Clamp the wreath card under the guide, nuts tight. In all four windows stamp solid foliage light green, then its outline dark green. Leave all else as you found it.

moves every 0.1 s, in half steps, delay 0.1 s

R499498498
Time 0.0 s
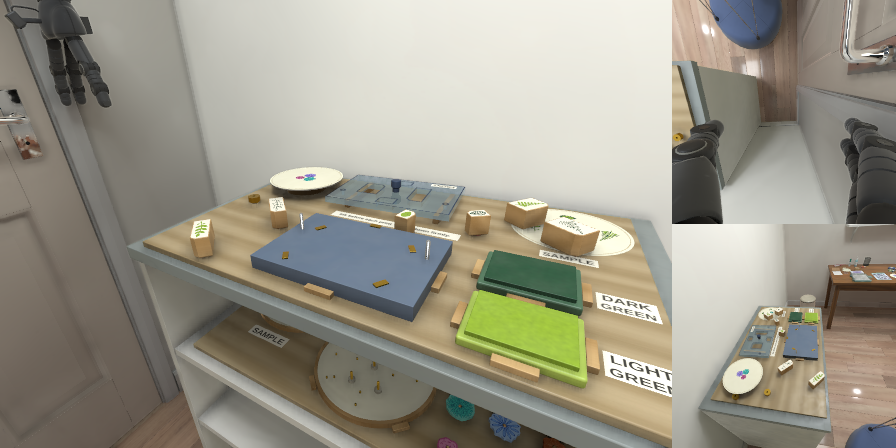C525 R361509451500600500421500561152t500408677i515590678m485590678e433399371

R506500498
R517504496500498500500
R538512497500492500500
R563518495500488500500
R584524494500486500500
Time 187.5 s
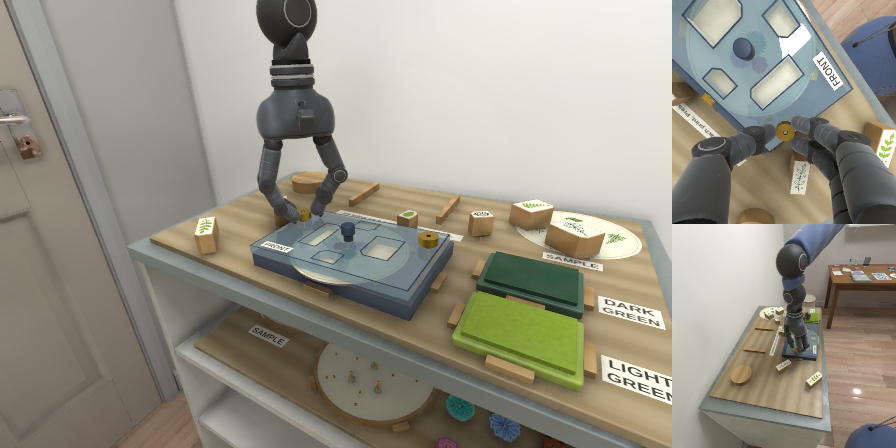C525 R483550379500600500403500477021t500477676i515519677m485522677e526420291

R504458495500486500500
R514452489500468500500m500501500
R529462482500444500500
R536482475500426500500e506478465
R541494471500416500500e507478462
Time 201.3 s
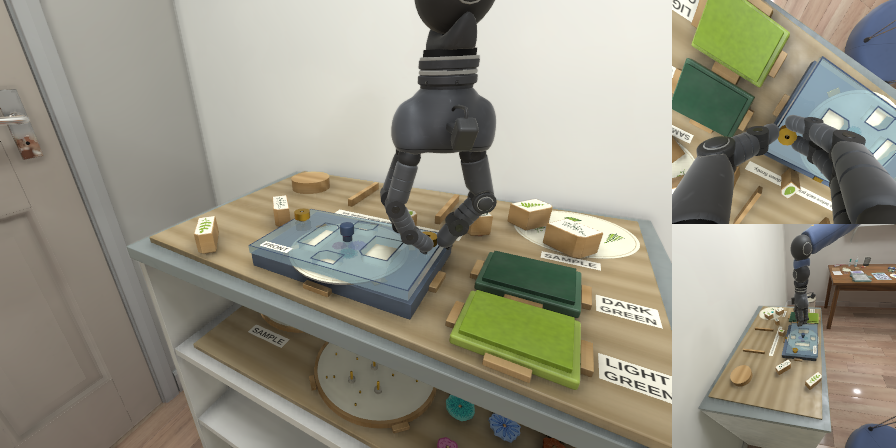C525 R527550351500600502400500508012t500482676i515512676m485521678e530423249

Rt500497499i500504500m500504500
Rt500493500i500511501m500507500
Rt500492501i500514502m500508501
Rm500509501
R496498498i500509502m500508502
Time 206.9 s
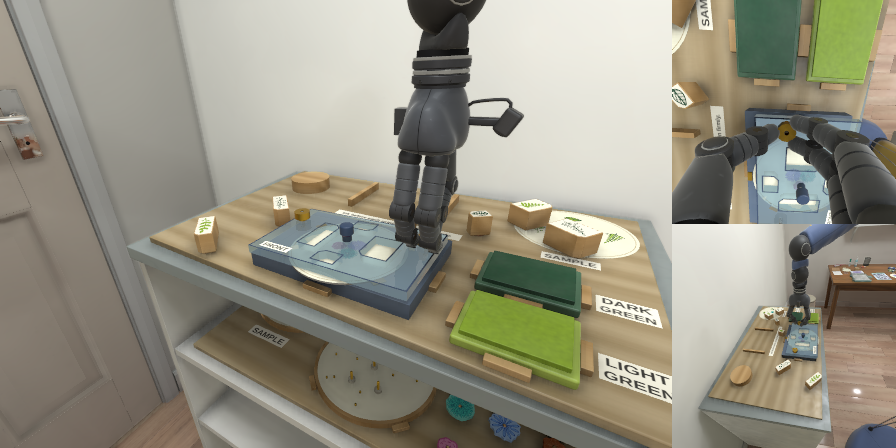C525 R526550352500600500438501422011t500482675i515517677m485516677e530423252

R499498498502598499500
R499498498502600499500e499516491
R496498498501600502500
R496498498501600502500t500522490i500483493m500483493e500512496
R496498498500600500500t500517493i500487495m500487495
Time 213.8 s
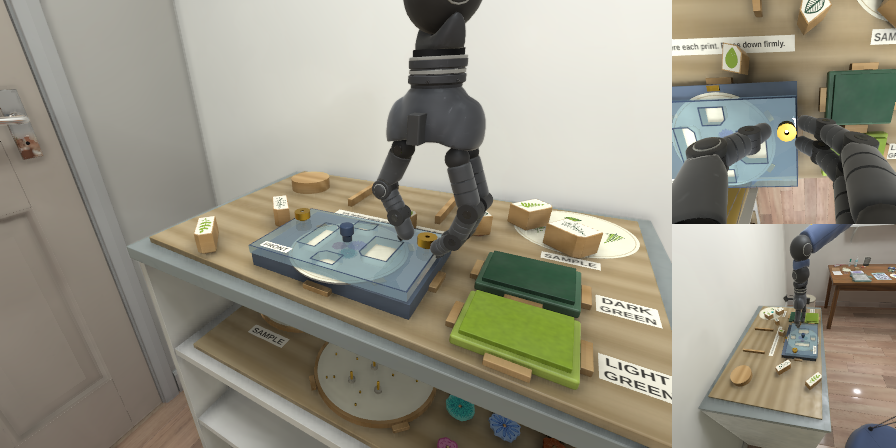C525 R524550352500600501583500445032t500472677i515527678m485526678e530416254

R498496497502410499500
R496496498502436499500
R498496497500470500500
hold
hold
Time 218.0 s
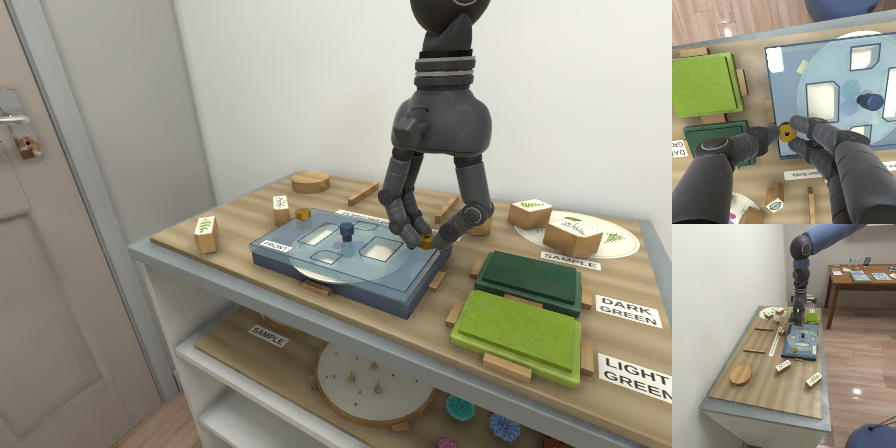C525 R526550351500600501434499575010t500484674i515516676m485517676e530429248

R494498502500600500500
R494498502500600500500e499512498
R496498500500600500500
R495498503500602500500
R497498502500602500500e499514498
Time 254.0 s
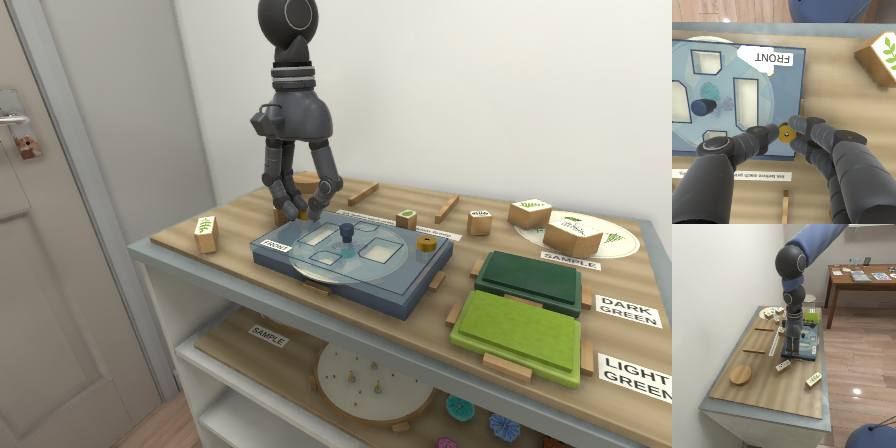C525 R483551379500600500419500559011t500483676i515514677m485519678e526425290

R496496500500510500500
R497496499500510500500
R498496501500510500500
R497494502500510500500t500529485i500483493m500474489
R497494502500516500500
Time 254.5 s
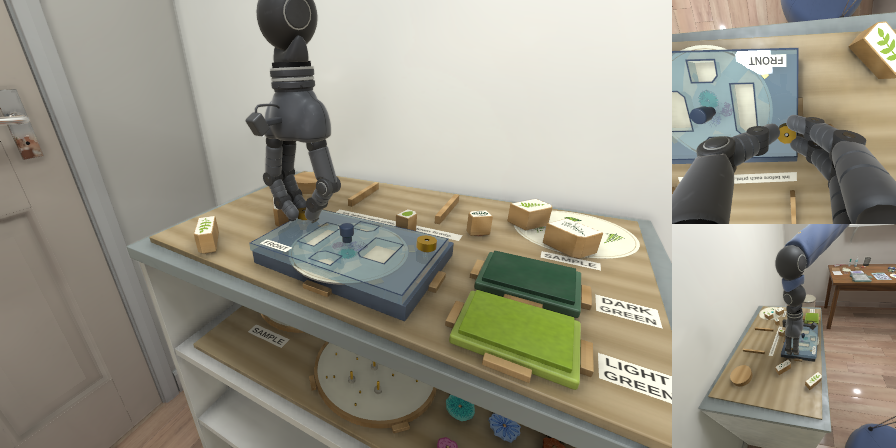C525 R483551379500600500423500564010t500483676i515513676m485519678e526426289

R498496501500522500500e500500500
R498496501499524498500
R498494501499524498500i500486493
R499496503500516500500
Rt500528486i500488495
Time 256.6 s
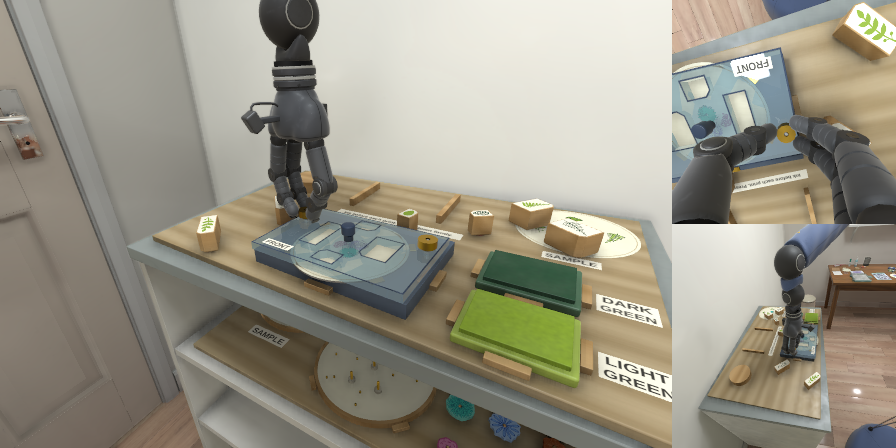C525 R483550380500600500437500578017t500479676i515516677m485523678e526426290

Rt500495500i500511501m500503500
Ri500507501
Ri500502501
hold
hold
R499498503t500499501
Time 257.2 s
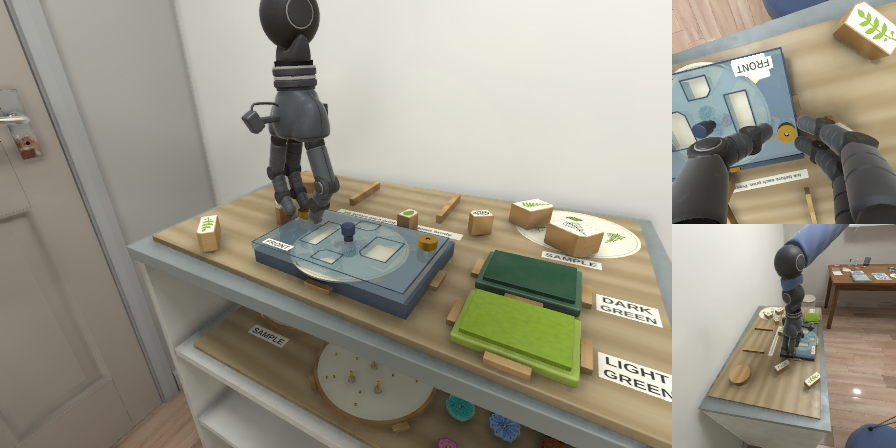C525 R483550380500600500437500578029t500474676i515526678m485525678e526426290

R500498504
R500498504
hold
hold
hold
Rt500500499
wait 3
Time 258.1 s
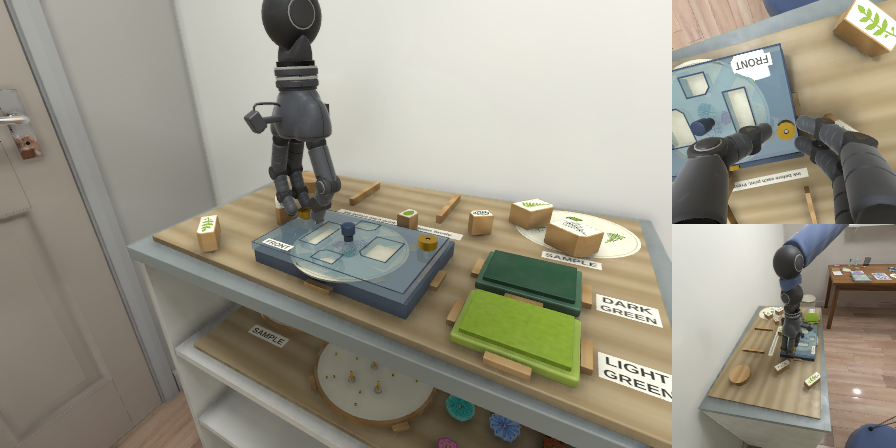C525 R484551381500600500437500578030t500473676i515525678m485525678e526426290

Rt500503500i500497500m500496500
Rt500511501i500489501m500488500
Rm500488500
Rt500502499i500498499m500497499
Rt500512494i500490495m500491496
Rt500522488i500482491m500485492
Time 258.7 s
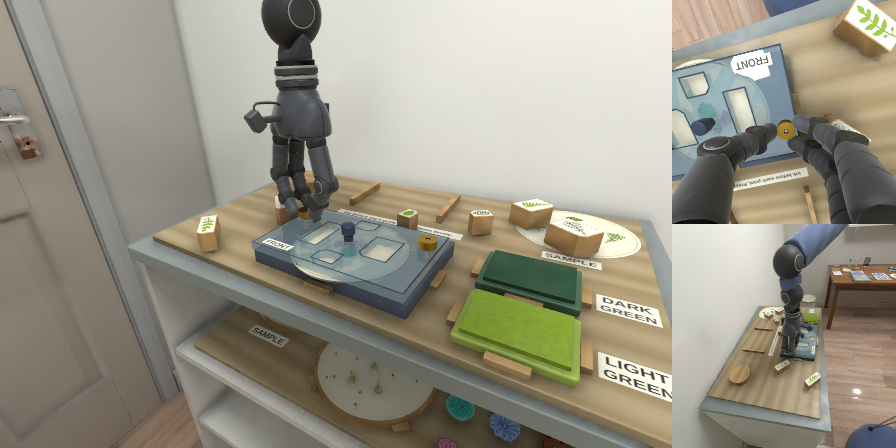C525 R484550381500600500437500578015t500480677i515519679m485516678e526426290

Rt500526487i500479491m500481492
Rt500526487i500478491m500482492
Rt500527486i500477490m500482492
Rm500482492
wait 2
R497494499501502497500
R497494499501510497500
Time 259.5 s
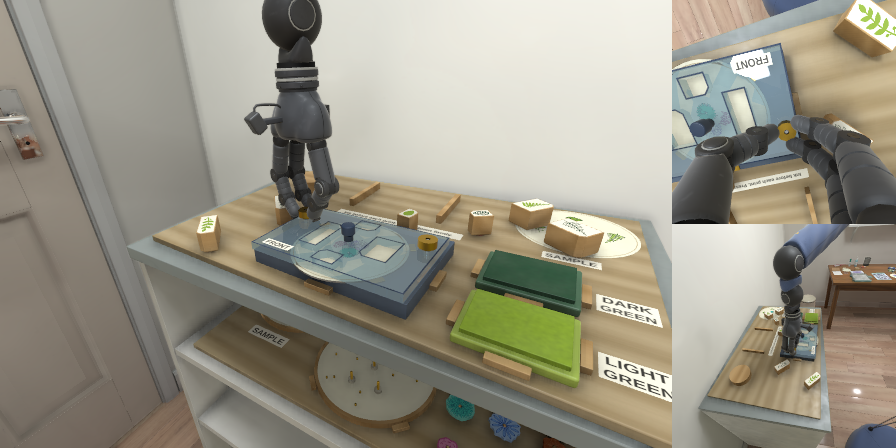C525 R484551381500600500437500578011t500483675i515518677m485514676e526426290

R497494499500518500500
R497494499500522500500t500522490i500481493m500485494
R497494499500524500500t500521490i500482493m500486494
R497494499500526500500t500524488i500480492m500483493
R497496499500524500500t500527486i500478490m500480491
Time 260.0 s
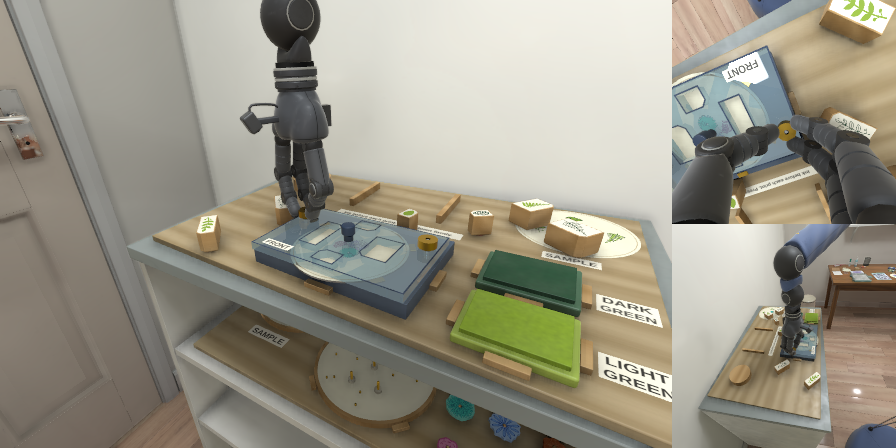C525 R484551381500600500451500587011t500483675i515517677m485515677e526427289

R498496501500516500500i500479491
hold
R498496501
R497498499500500500500
hold
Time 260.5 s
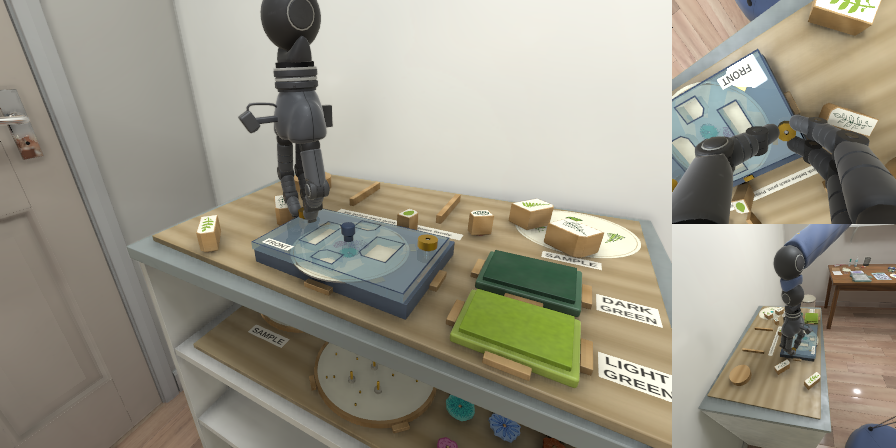C525 R484551381500600500459499591011t500483675i515516677m485515677e526428289

hold
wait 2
R497496499500506500500
R497496499500512500500
R497498499499518498500
R497498499499522498500
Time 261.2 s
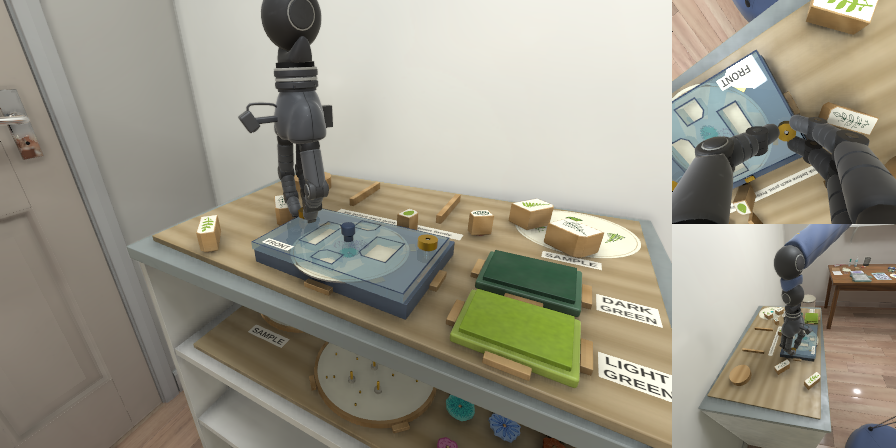C525 R484551381499600501462499592011t500483675i515516677m485516677e526429288

R497496499500520500500
hold
hold
R498496501500490500500t500523489i500483493m500480492
R498496501500474500500t500510496i500493497m500491497
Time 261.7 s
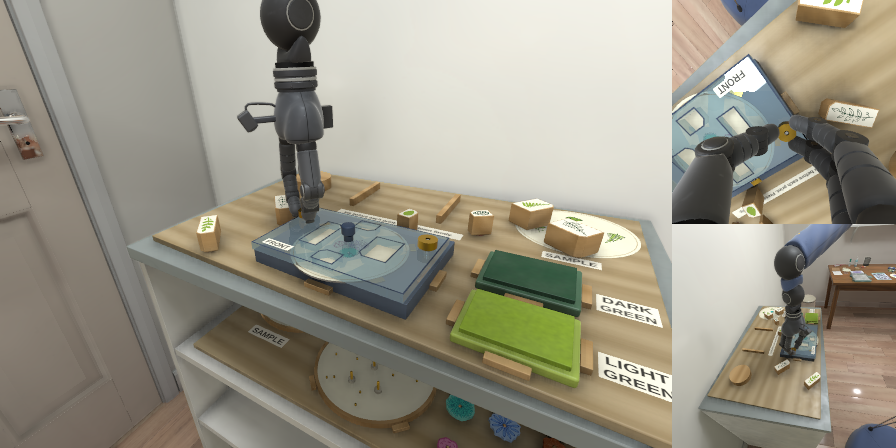C525 R483551380499600501469499595011t500482675i515516677m485517677e526429288

R498494501499468498500t500499500i500501500m500501500
R498494501499472498500t500498500i500502500m500502500
R497494499500480500500t500497500i500502500m500504500e499494503
R497492499500488500500t500497500i500503500m500504500
R497482499t500492500i500509500m500510500
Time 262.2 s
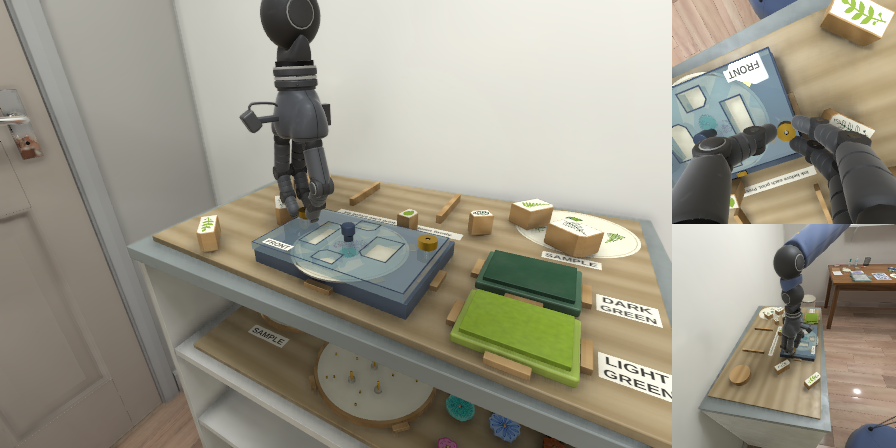C525 R484550380500600500447500585017t500479675i515519678m485519677e526428289

R500472500t500493501i500510500m500508501
R512466500500500500500i500507501
R528468499500496500500t500497501e504460491
R557480499500492500500
R581494500500490500500
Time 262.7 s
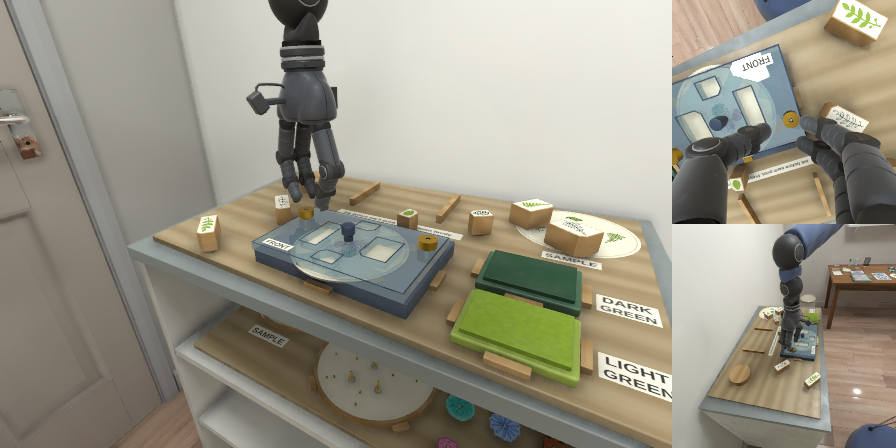C525 R490544381500600500444500583034t500471676i515529678m485527678e527420287

R597506500500490500500
R603506501499488498500e505482485
R600506500501488497500e502482489
R591504501501488497500e502490492
R577502498501490497500e502500492
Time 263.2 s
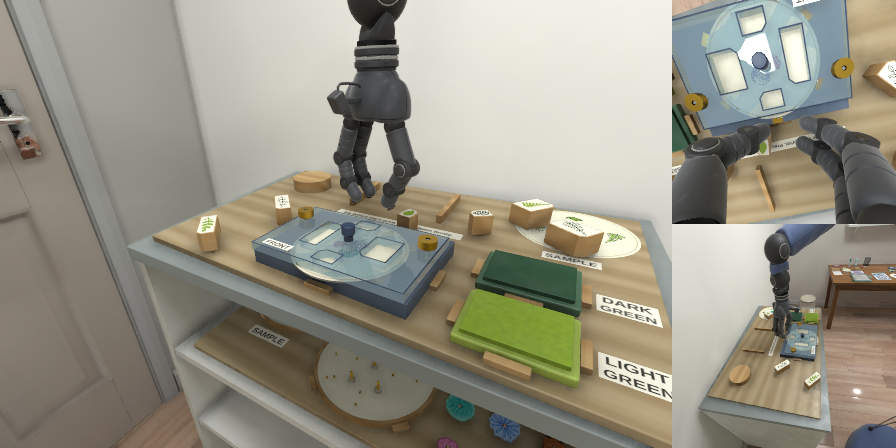C525 R514546380500600500436500577035t500471677i515529678m485528678e528418282

R561502499501492497500
R538506500
R517510501
R503506501
hold
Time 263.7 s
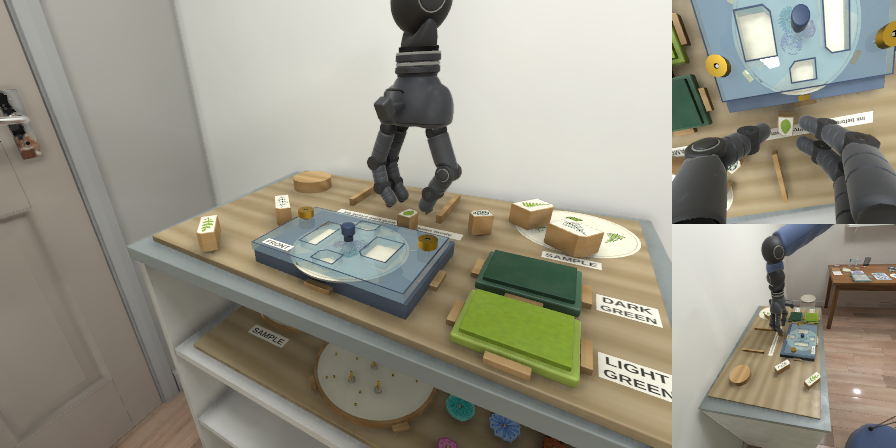C525 R526548380500600500433500574035t500471677i515529678m485528678e528418281

R497496499500498500500
hold
hold
hold
R494504502500498500500
R492512503500494500500
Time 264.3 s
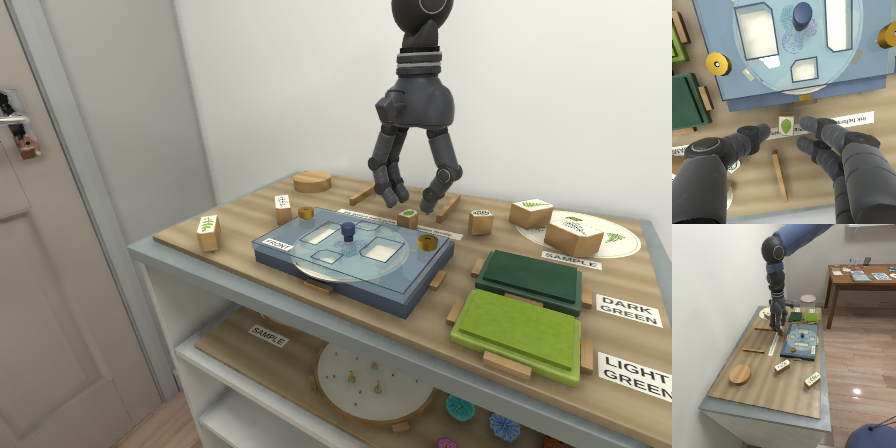C525 R526548380500600500432500574035t500471677i515529678m485528678e528418281

R494522502
R496530500
R497526499
R497516499
hold
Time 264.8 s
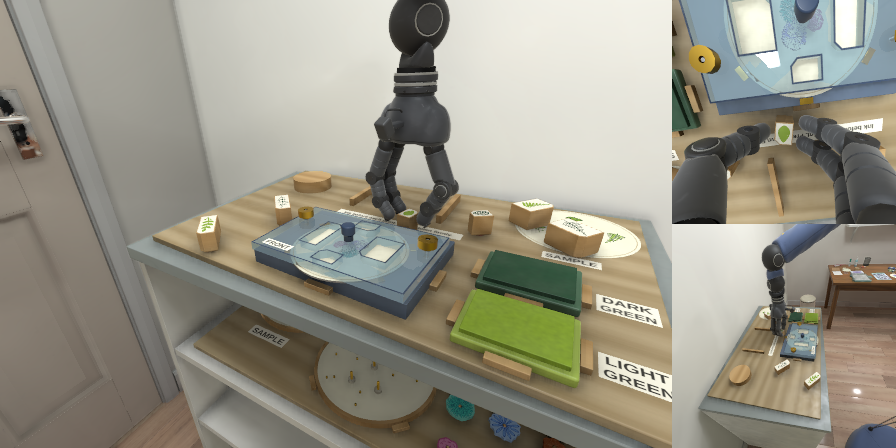C525 R525555381500600500430500572035t500471677i515529678m485528678e528422283

hold
hold
Rt500505500i500494500m500495500
hold
Rt500505500i500494500m500495500
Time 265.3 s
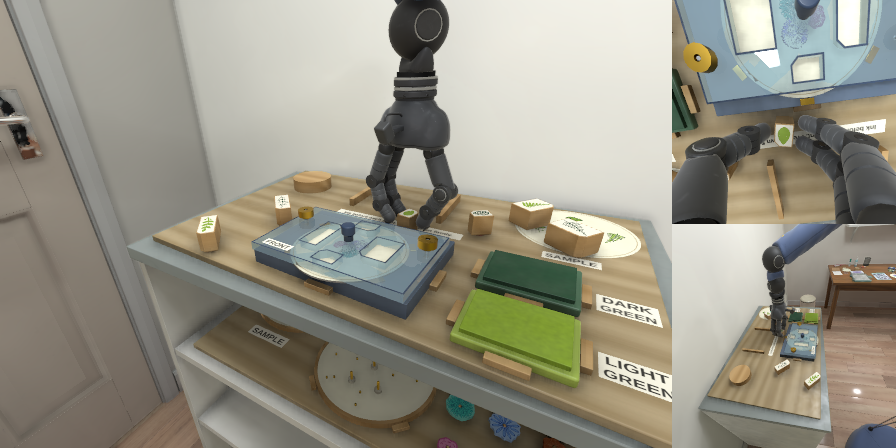C525 R525556381500600500430500572030t500473677i515526679m485526678e528422283

Rt500505500i500494500m500495500
Rt500505500i500494500m500495500
Rt500502500i500494500m500495500
Rt500506498i500495498m500495498
Rt500518492i500486494m500487494
Rt500529486i500479490m500479491
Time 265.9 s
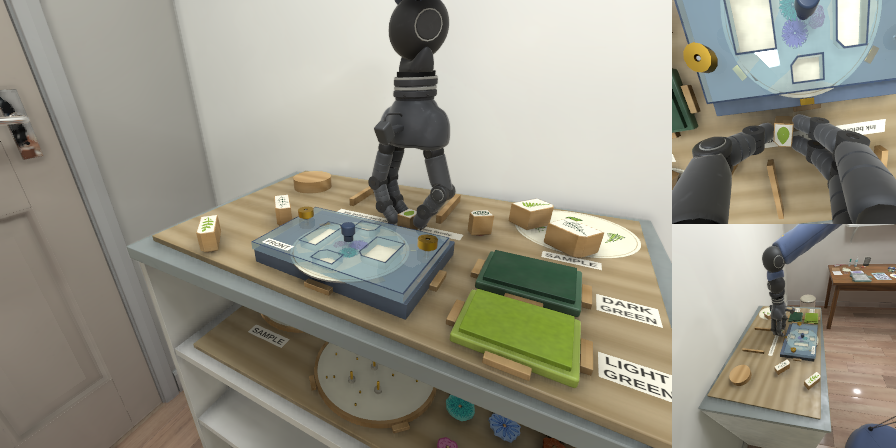C525 R525556381500600500430500572020t500477677i515520679m485520678e528422283

Rt500531484i500476489m500477490
R497490499t500530485
R497478499
R497458499
R498434497500498500500e502468489
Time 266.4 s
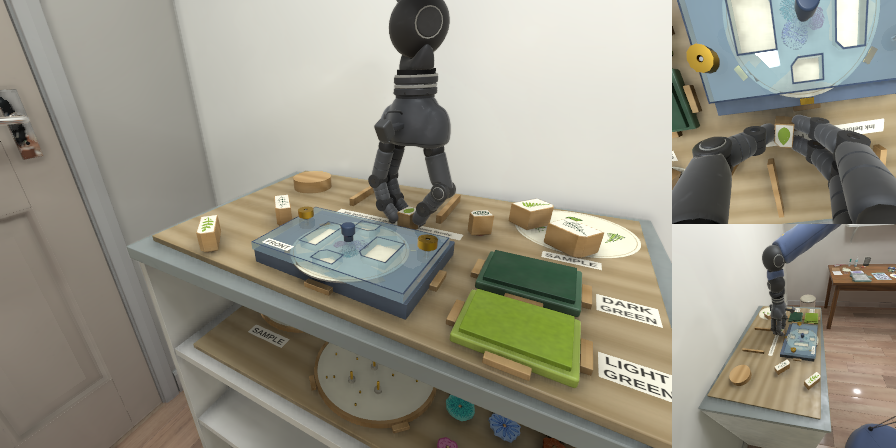C525 R525554381500600500430500572017t500479676i515519678m485519678e528422283

R503426482500492500500
R507438460500482500500
R515462434500472500500
R524482411500462500500
R527494397498456501500e507492410
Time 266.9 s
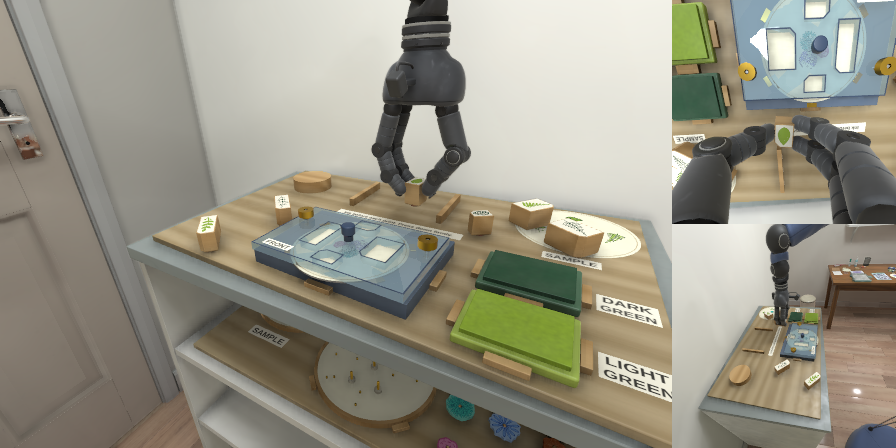C525 R528540371500600501420500560017t500479676i515519678m485519678e530413267

R526498393498454501500e503490408
R525498394500454500500e499492406
R524500392500454500500
R525496394499454503500
R525498394499454503500
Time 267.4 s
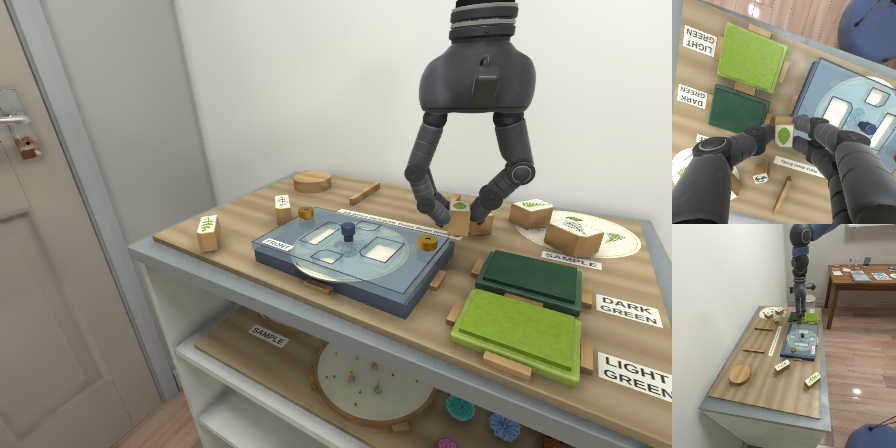C525 R534540346500600501403500526017t500479676i515519678m485519678e529411246

R524500404498458501500
R521504418500462500500
R514518441500472500500
R508540464497484499500e498512489
R502550485497494499500e503512512
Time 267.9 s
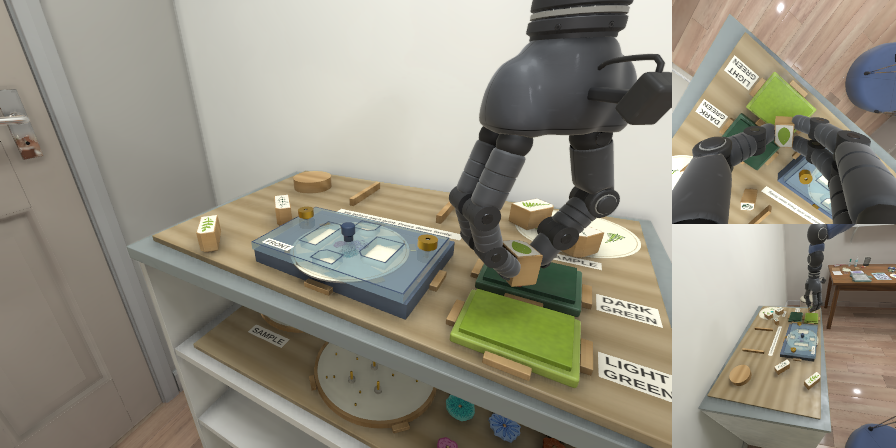C525 R540542323498600501400498491017t500479676i515519678m485519678e526413224

R498544497
R497532499
R497522499
R496512498e501516502
Re501518497
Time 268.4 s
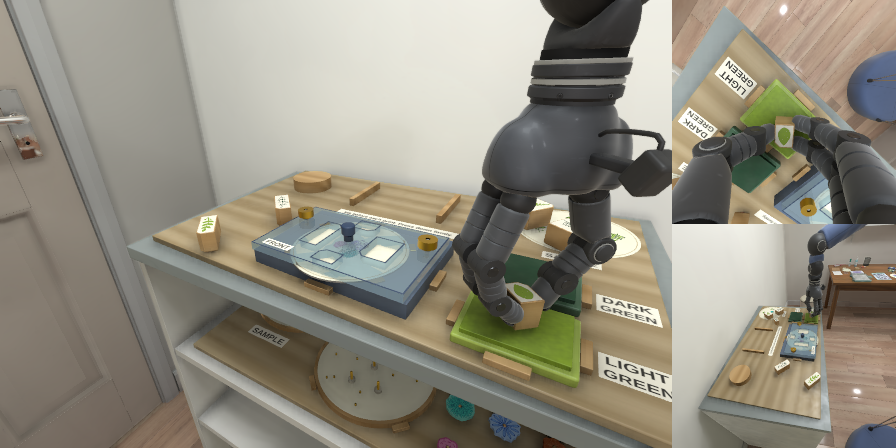C525 R541552321498600500401498488017t500480675i515519678m485519677e526416226

hold
hold
hold
R496500498
R494488499
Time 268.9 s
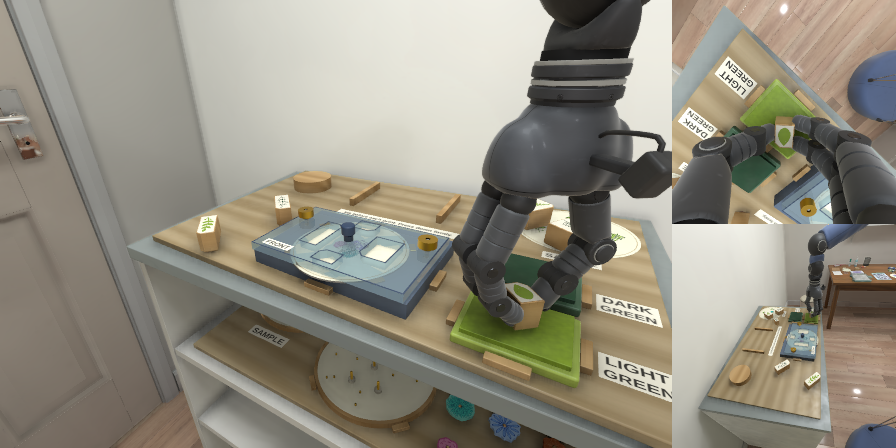C525 R541552321499600500401499488017t500480675i515519678m485520677e526417226

R489468505500496500500
R477450512500490500500
R454456525500480500500
R433474536500470500500e506490532
R419486547500460500500e509488551
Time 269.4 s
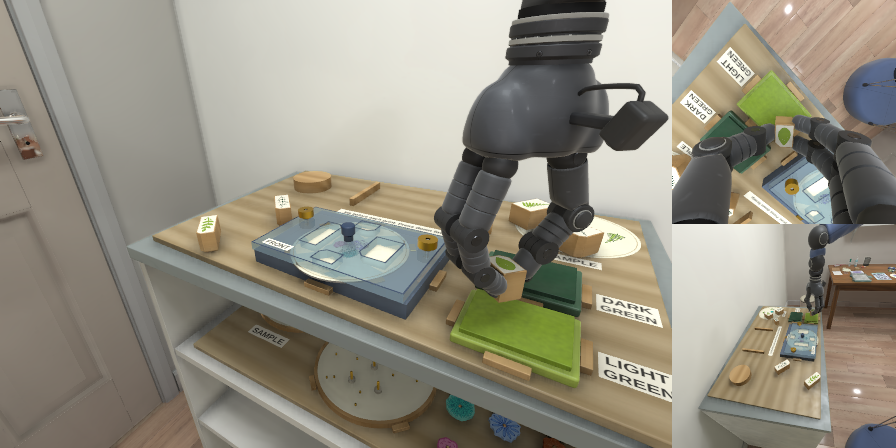C525 R535545324499600500402499478017t500480675i515519678m485520677e526415225

R412488552500456500500e509490556
R409490554500454500500e509492563
R407490552500454500500e509492566
R407488552500454500500e506492569
R406490550501456502500e504492573
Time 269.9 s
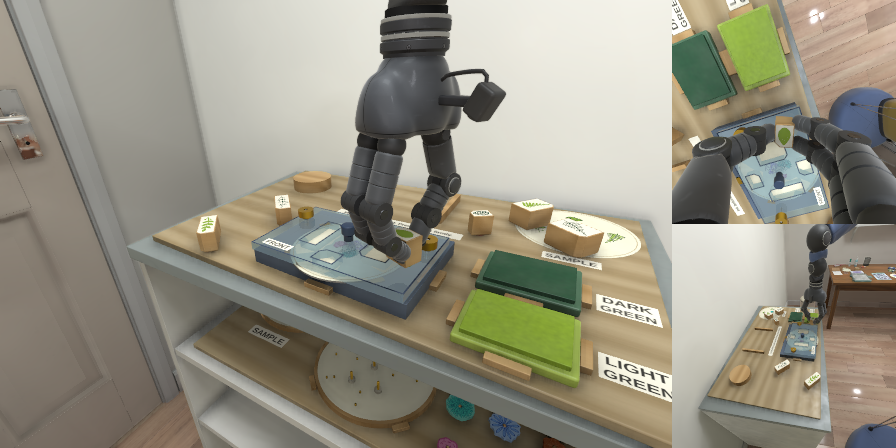C525 R512542338500600499419499441017t500480675i515519678m485520677e529412240

R414490548499458503500e504496569
R426490545501464502500e500496567
R442504532500472500500
R461510520500480500500
R478514510
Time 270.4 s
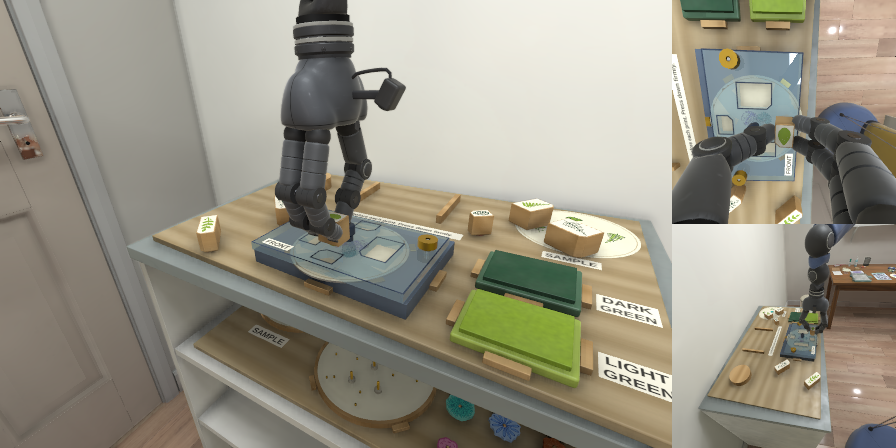C525 R494542349500600498442499419017t500480675i515519678m485520677e530410259

R489516502
hold
R497502499
hold
hold
hold
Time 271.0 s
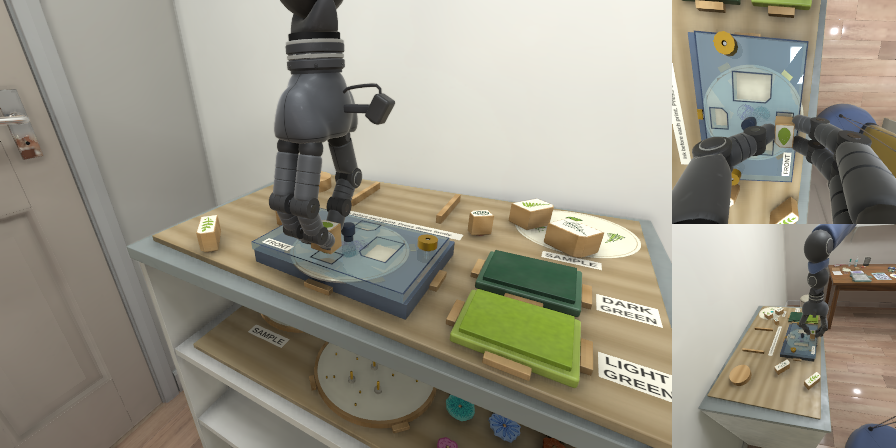C525 R492545350500600498444498417017t500480675i515519678m485520677e530412262

R497496499500498500500
hold
R497498499500500500500
R497498499
hold
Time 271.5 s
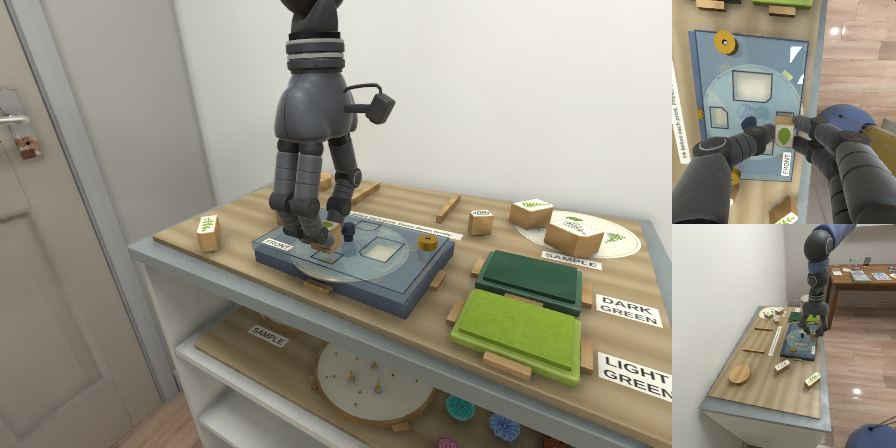C525 R492545350499600498444498417017t500480675i515519678m485520677e530412262

hold
R499502498500504500500
R500506496501508502500
R500506496
R499504498
R497506499
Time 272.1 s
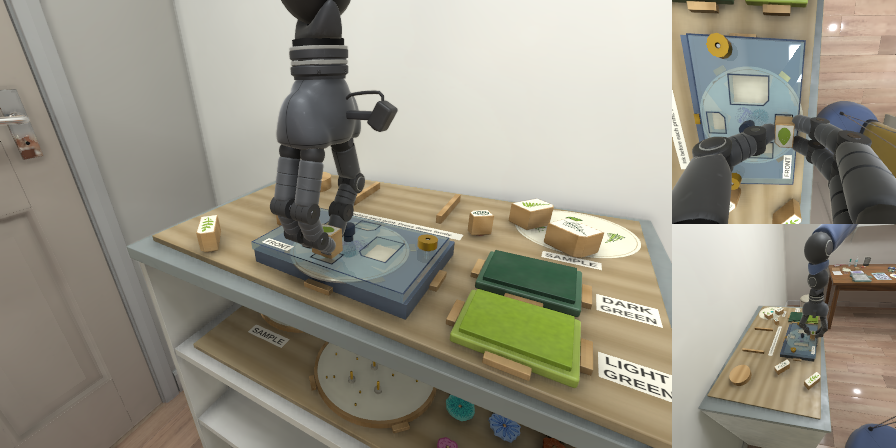C525 R493547349498600499441498419017t500480675i515519678m485520677e530413261

R496508500
R497508499
R497506499
hold
R497500499
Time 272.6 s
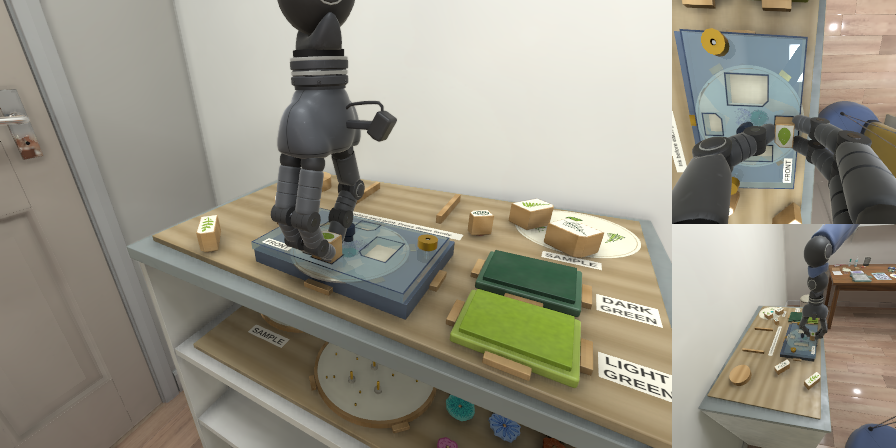C525 R493549349498600499442498419017t500480675i515519678m485520677e530414261

hold
hold
R497504499
R497510499
R497512499
R499512498
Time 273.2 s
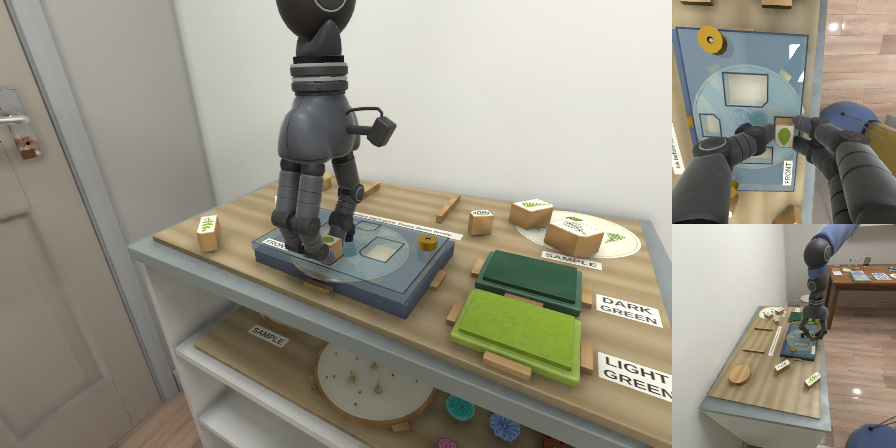C525 R492550349498600499442498419017t500480675i515519678m485520677e530415262

R499512498
hold
hold
R499502498
R499488498
R499464498500502500500e500480488
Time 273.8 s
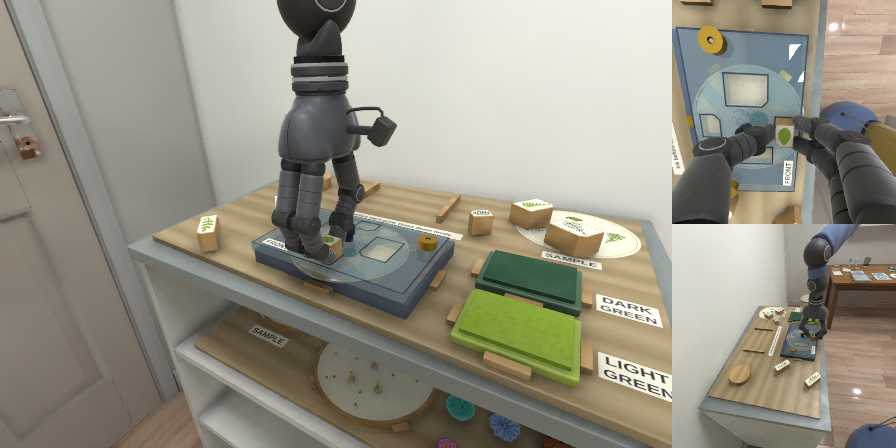C525 R493550349498600499442498419017t500480675i515520678m485520677e530415262

R502442496500506500500e498472482
R516448488500518500500e498478468
R533470477500534500500e499496453
R556490464500552500500e500504436
R572500456500564500500
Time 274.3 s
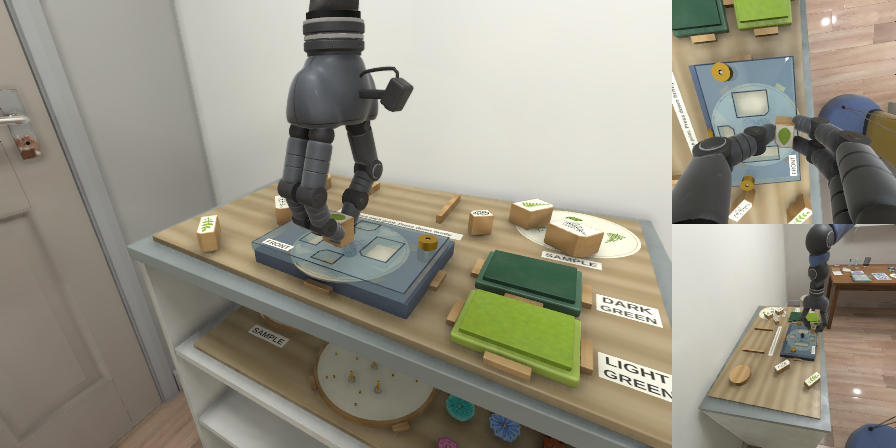C525 R498541346498600499428498430017t500480675i515520678m485520677e530411255

R582506450499574498500
R587506447499580498500
R587504447500582500500e491512423
R587504447500580500500
R584504449501576497500
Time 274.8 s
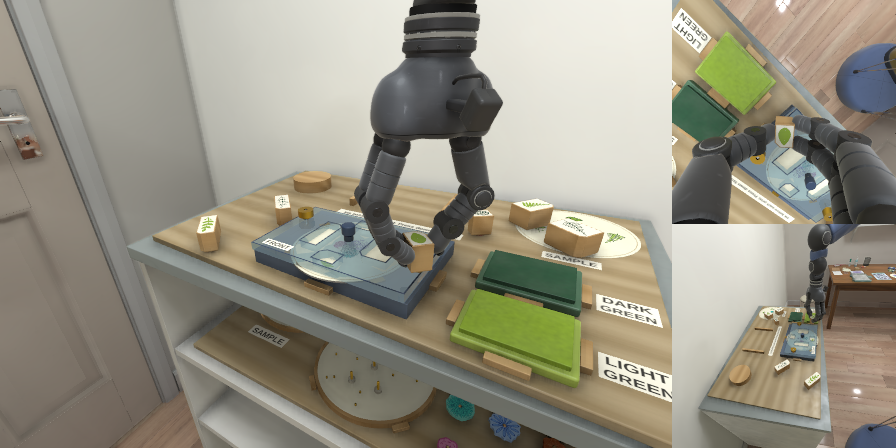C525 R520543332497600501400497492017t500480675i515520678m485520677e528414235

R579504452501572497500
R567504457499564498500
R555504467499552498500
R538512478499536498500e497508488
R521524484499522498500e501504497
